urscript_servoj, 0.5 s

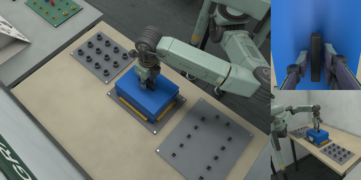R joints -40 107 72 118 66 97 16, 592 -151 127, 1 0 -100, -99 13 -1, 26. Torso joints 583. Base. Camera 973 79 890, -38 -29 -88, -57 82 -2
servoj([-0.7061, 1.8727, 1.2528, 2.0538, 1.1602, 1.6957, 0.2802])
rq_move(200)
set_torso([0.583])
set_base([0.000, 0.000, 0.0000])

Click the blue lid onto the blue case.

servoj([-0.6980, 1.9109, 1.1976, 1.9960, 1.0985, 1.7458, 0.2977])
rq_move(109)
set_base([0.000, 0.000, 0.0001])
